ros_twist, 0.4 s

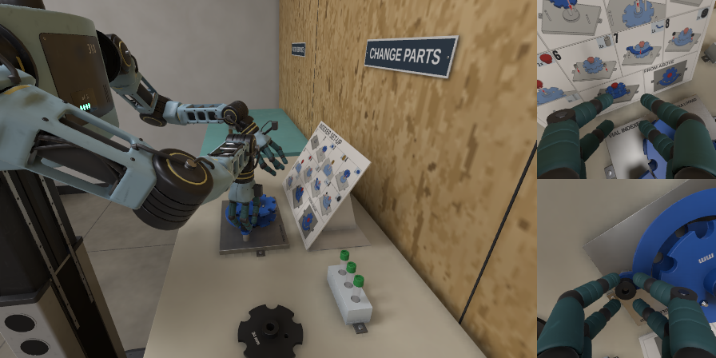R 399 75 931, 0 0 -100, 49 87 0, 14, tips 18 -15 131, 19 15 131, -19 15 131, -19 -15 131. L 523 252 1016, 59 -25 -77, -38 -92 0, 31, tips 19 24 131, 19 -23 131, -19 -24 131, -19 23 131. Base. Camera 384 -578 1378, 11 89 -44, 99 -13 -1

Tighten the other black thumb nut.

right_twist: {linear: {x: -0.001, y: -0.001, z: 0.001}, angular: {x: 0.01, y: -0.01, z: 2.04}}
right_gripper: {position: 0.014}
right_thumb: {thumb_x: 0.000, thumb_y: 0.000, thumb_z: 0.000}
right_index: {index_x: 0.000, index_y: 0.000, index_z: 0.000}
right_middle: {middle_x: 0.000, middle_y: 0.000, middle_z: 0.000}
right_ring: {ring_x: 0.000, ring_y: 0.000, ring_z: 0.000}
left_twist: {linear: {x: 0.000, y: 0.000, z: 0.000}, angular: {x: 0.00, y: 0.00, z: 0.00}}
left_gripper: {position: 0.031}
left_thumb: {thumb_x: 0.000, thumb_y: 0.000, thumb_z: 0.000}
left_index: {index_x: 0.000, index_y: 0.000, index_z: 0.000}
left_middle: {middle_x: 0.000, middle_y: 0.000, middle_z: 0.000}
left_ring: {ring_x: 0.000, ring_y: 0.000, ring_z: 0.000}
cmd_vel: {linear: {x: 0.000, y: 0.000}, angular: {z: 0.000}}
